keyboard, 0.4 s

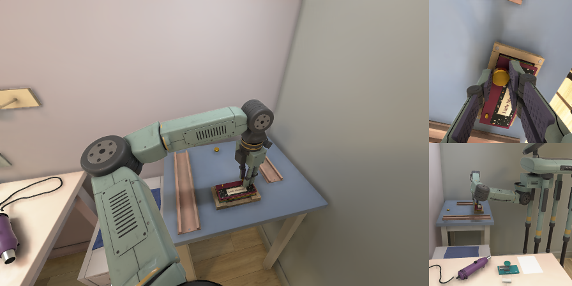R 111 439 376, 0 100 0, 51 0 -86, 23. Base. Camera 499, 0 60 80, 100 0 0

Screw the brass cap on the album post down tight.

> r1 e45 x9
